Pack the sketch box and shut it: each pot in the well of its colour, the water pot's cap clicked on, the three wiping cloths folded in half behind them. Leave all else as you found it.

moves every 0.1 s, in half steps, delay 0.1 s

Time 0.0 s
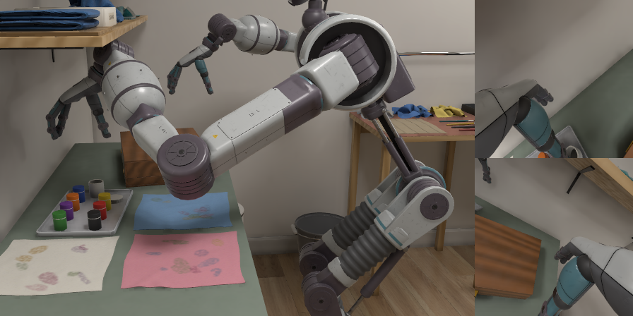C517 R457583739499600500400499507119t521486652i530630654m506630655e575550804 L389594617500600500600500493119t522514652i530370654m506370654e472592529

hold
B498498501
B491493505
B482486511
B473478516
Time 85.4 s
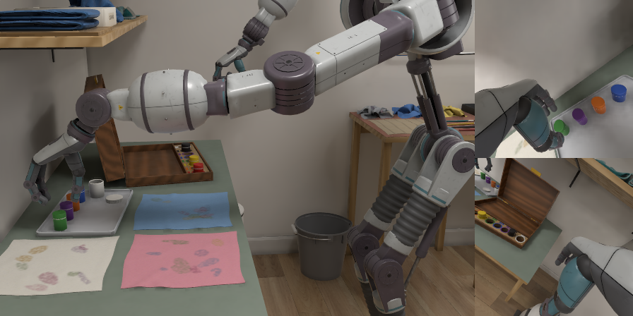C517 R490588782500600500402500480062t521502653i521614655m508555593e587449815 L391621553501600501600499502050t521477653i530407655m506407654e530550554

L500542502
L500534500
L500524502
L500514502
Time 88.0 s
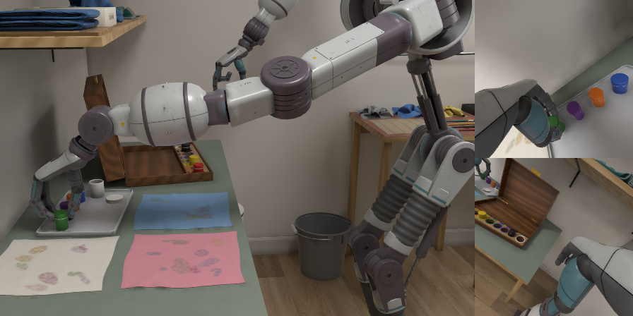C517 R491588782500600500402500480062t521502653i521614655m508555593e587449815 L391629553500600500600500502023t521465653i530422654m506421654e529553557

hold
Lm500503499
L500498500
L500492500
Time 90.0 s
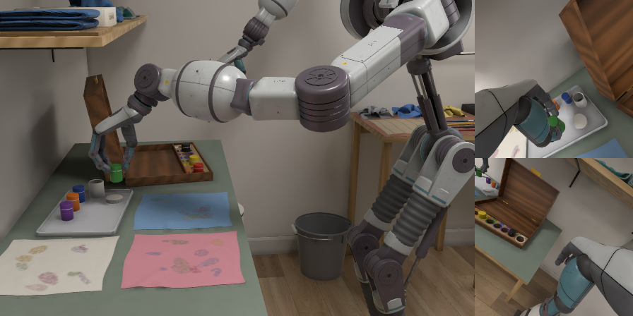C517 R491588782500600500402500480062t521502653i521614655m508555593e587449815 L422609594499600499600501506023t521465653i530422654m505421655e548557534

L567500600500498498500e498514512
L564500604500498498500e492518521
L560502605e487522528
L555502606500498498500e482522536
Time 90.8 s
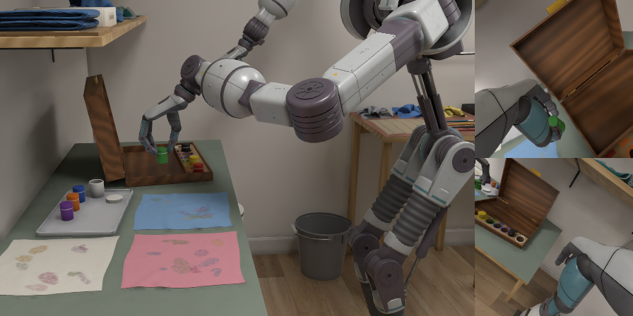C517 R491588782500600500402500480062t521502653i521614655m508555593e587449815 L446609636500600500600500509023t521465653i530422654m505421655e542565547

L538502614500498500500t501490498e466522571
L536506613500496500500t501489497m501504498e465522577
L534502613e466520584
L534504613500498500500t501490497i499506498e470520586
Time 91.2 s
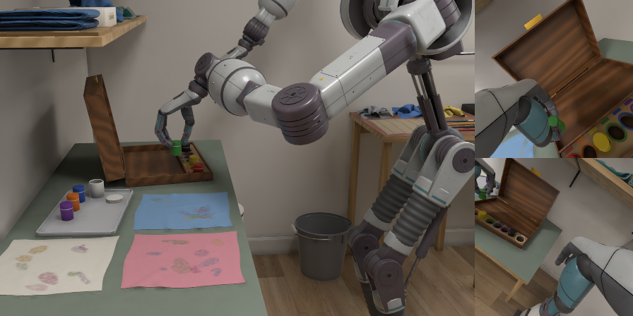C517 R491588782500600500402500481062t521502653i521614655m508555593e587448815 L454610659500600500599500512023t521465653i530422654m506421654e535570563

L533508609500498498500t501489497i499507498e474518585
L530518598e481518580
L522528573500498500500t501489498
L512536538
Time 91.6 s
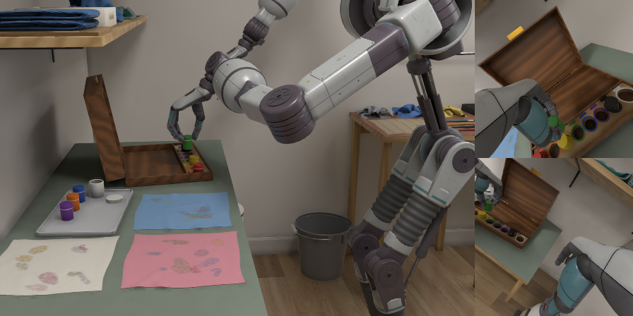C517 R491588782500600500402500481062t521502653i521614655m508555593e587448815 L460613681501600500599499513023t521465653i530422654m506421654e531574578

L504540511
L500536500
L500526500
L500518500
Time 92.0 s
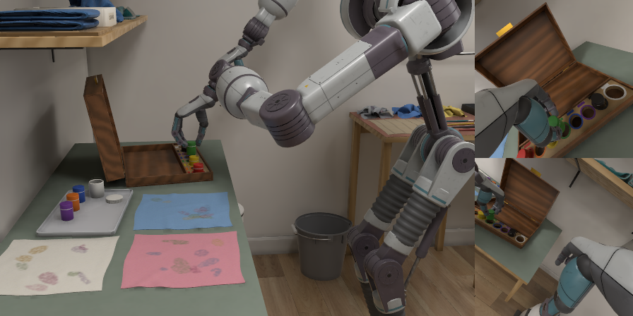C517 R491588782500600500402500480062t521502653i521614655m508555593e587449815 L461620684500600500599500514023t521465653i530422654m506421654e533577580

L500510500
hold
hold
hold
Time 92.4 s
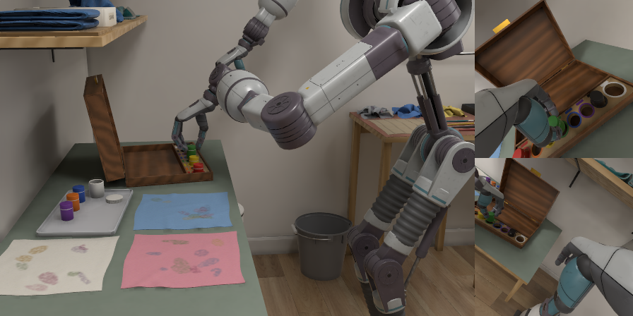C517 R491588782500600500402500480062t521502653i521614655m508555593e587449815 L461622684500600500599500514023t521465653i530422654m506421654e533578580

hold
L500502500
L500506500
L502510498
L502512498e500498498
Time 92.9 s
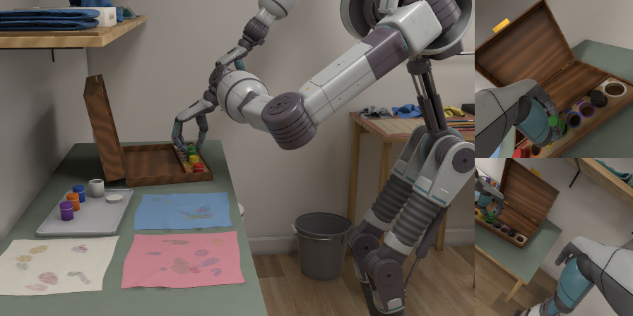C517 R491588782500600500402500480062t521502653i521614655m508555593e587449815 L461623683500600500599500514023t521465653i530422654m506421654e533578580

L500512498
L500512500
L500514500
L500512500
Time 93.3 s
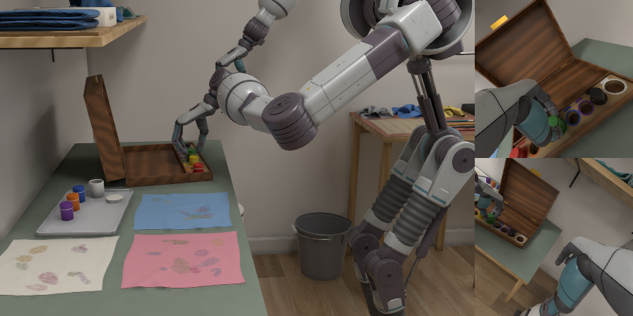C517 R491588782500600500402500480062t521502653i521614655m508555593e587449815 L462626683500600500599500513023t521465653i530422654m506421654e534579580

L500510500
L500512500
L500514500
L500512500
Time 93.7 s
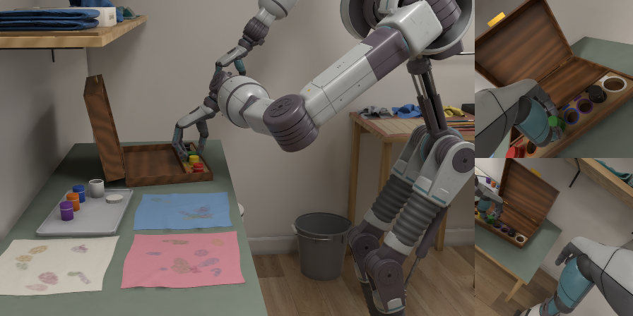C517 R491588782500600500402500480062t521502653i521614655m508555593e587449815 L461628683500600500599500513023t521465653i530422654m506421654e535580580

L500508500
L500500500
hold
hold
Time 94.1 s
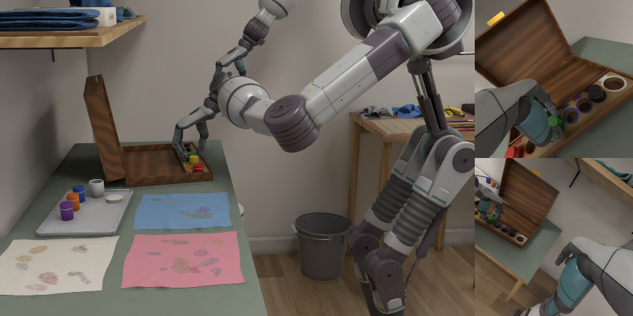C517 R491588782500600500402500481062t521502653i521614655m508555593e587449815 L462628683500600500599500513023t521465653i530422654m506421654e535580580

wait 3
Lt501493498i500504499m500502499
Lt500499500i500501500m500501500
Lt500501500i500499500m500499500
hold
Lt500501500i500499500m500499500
Lt500501500i500499500m500499500
Lt500504500i500496500m500495500
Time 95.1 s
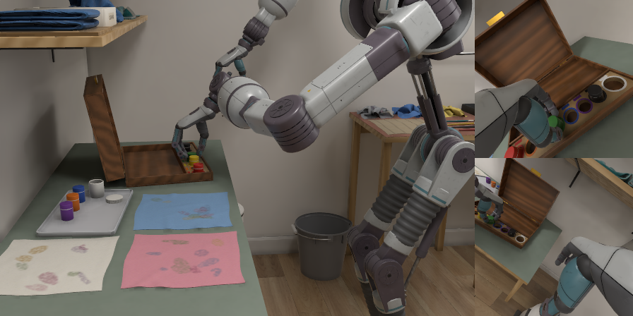C517 R491588782500600500402500480062t521502653i521614655m508555593e587449815 L461628683500600500599500514027t521467653i530420655m506420654e535580580

Lt500508500i500490500m500491500
Lt500509500i500489500m500490500
Lt500505500
hold
